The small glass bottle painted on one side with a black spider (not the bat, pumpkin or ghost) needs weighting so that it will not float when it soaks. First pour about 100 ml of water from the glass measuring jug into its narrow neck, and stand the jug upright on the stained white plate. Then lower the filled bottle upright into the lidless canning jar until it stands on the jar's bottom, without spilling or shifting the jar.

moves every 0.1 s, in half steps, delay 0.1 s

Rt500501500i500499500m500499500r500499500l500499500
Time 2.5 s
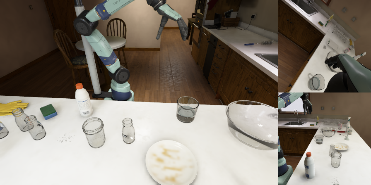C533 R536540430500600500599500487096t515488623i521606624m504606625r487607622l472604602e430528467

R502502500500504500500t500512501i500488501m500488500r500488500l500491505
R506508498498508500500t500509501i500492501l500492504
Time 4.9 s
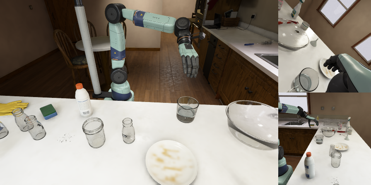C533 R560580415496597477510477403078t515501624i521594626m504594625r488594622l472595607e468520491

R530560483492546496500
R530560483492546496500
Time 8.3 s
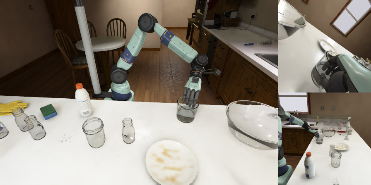C533 R570621409488595473461470413007t522555614i521579626m503574627r488570622l470587609e514535495

Rt504521479l501496500
Rt502520477m500495499l501495500
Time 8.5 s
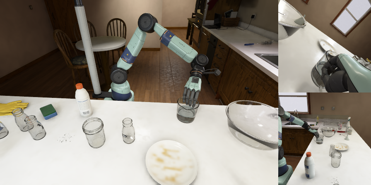C533 R570621409488595473461470413000t525562607i521577626m504567626r487568622l471584609e514535495

Rt500519479m501494498l502492500
Rt499517481m501490497l502491500
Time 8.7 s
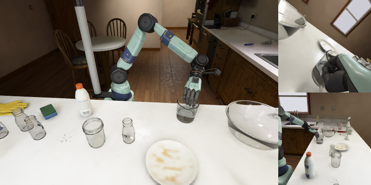C533 R570621409488596473461470413000t526565605i520578626m504567626r487568622l471581609e513535495

Rt499515483m501487496r501499499l503490500
R500498500i501489499m501487495l502491499
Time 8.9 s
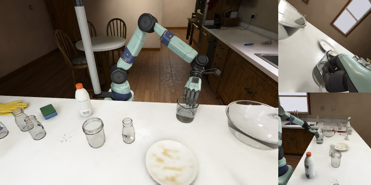C533 R570621409488596473461470413000t526566604i520579626m504567626r487568622l473576609e513535494

R500494500m501486494
R500486500
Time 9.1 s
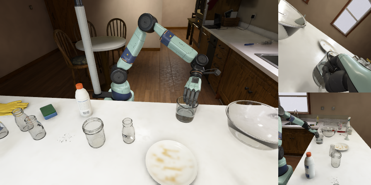C533 R570621409488596473461470413000t526566604i520579626m504566626r488567621l474571609e513535494

R498470498
R492452494500502500500
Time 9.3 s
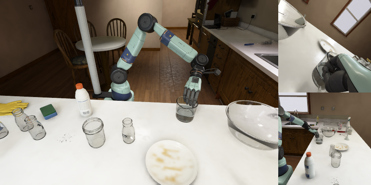C533 R570621409488596473461471413000t527566605i519578626m505564626r488567621l474569608e513534494

R478438487502508498500m499498499r499501501l497511500
R459436477506514496500m498498498l497512500
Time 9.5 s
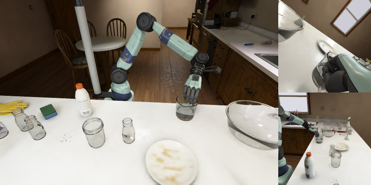C533 R569618409489596474461471413000t527566605i519578626m505564626r488567621l474568608e511533494

R435436464512522492500m498496498
R417444452516526490500m499492496l500502501
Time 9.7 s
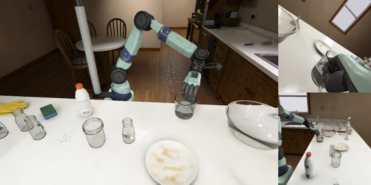C533 R565611407490597477456475414000t526566604i520578626m503567626r487568622l472579608e508531493

R405450446516530488500m501489495l501497501
R401456442516532488500m503487495l502494502
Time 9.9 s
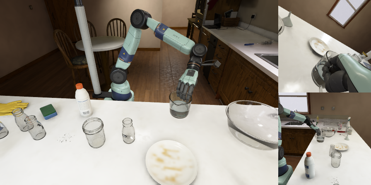C533 R560608404492598481450480416000t526566605i519578626m502567626r487568622l472581609e503529491

R399458443518532490500
R401458442518532488500
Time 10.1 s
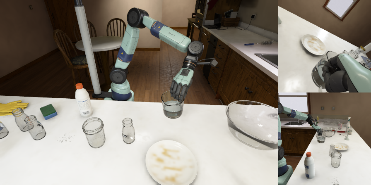C533 R549604398495599489439488421000t526566605i519578626m504566626r487568622l473577610e499527489

R403460444518530488500
R405460444518530488500
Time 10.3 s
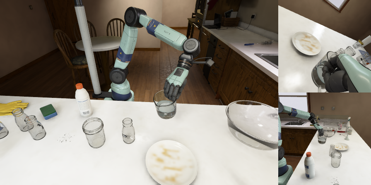C533 R540600394499600495432495427000t526566605i519578626m505565626r487568622l473575611e495526486

R413462450520526485500m499497499l498504498
R423466454520520485500m499495499
